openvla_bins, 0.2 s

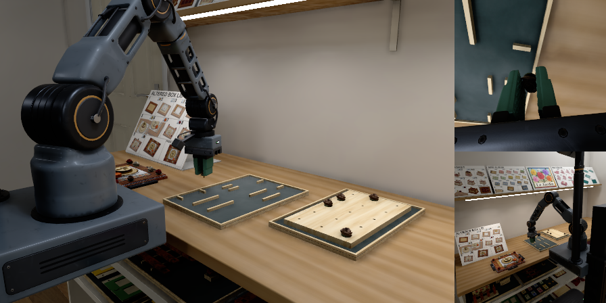R -69 54 1090, 2 98 22, -89 -9 45, 17. Base. Camera 1165, -1 -97 -22

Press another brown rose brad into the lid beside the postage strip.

95 124 146 128 128 128 36 128 128 128
